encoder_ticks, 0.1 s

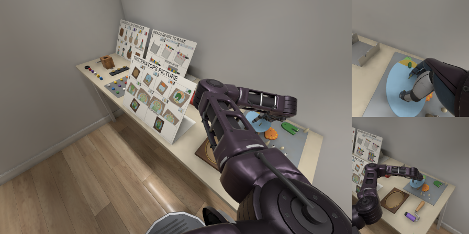R joints 83 15 104 105 -45 -66 -42, 321 -580 79, 30 11 -95, 10 -99 -8, 28, tips 13 11 104, 12 67 105, 5 37 55, -8 35 49, -18 34 44. Torso joints 613. Base. Camera 122 -39 553, 60 -30 -74, -45 -89 0
2997,2223,3231,3244,1533,1297,1572,28,13,11,104,12,67,105,5,37,55,-8,35,49,-18,34,44,613,0,0,2048

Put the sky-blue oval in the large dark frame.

3017,2247,3245,3253,1541,1233,1439,14,13,18,104,14,59,104,5,37,55,-8,35,49,-18,34,44,615,0,0,2048
